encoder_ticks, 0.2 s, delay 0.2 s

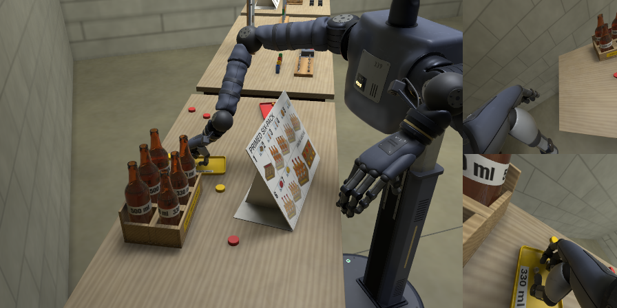R joints 78 48 -124 91 33 -58 119, 545 -358 17, 0 0 -100, 75 -67 0, 11, tips 18 28 107, 18 66 108, 7 43 74, -10 40 66, -21 39 59. L joints 0 74 36 126 78 -96 26, 403 412 401, 0 0 -100, -100 0 0, 96, tips 15 12 123, 21 -106 124, 4 -106 125, -13 -107 122, -28 -104 102. Torso joints 802. Base. Camera 848 918 903, -27 -79 -54, -94 34 -2
2934,2599,642,3082,2428,1387,3406,11,18,28,107,18,66,108,7,43,74,-10,40,66,-21,39,59,2047,2889,2457,3485,2940,959,2345,96,15,12,123,21,-106,124,4,-106,125,-13,-107,122,-28,-104,102,802,0,0,2048

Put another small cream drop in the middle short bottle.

2903,2583,648,3049,2412,1403,3419,11,18,28,107,18,66,108,7,43,74,-10,40,65,-22,39,59,2047,2890,2456,3484,2940,960,2345,96,15,12,123,21,-106,124,4,-106,125,-13,-107,122,-28,-104,102,802,0,0,2048
